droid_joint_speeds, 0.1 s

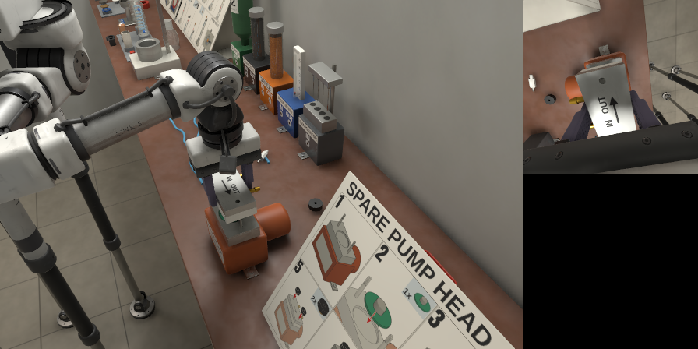R joints 98 93 -80 125 98 -96 -82, 556 -227 149, 0 1 -100, -94 -33 0, 56. Torso joints 625. Base. Camera 601 -773 662, 2 75 -66, 100 -7 -5

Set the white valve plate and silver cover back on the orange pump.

[-0.01, -0.03, -0.05, 0.01, -0.06, 0.02, 0.01, 0.63, 0.000, 0.000, 0.000, 0.00]
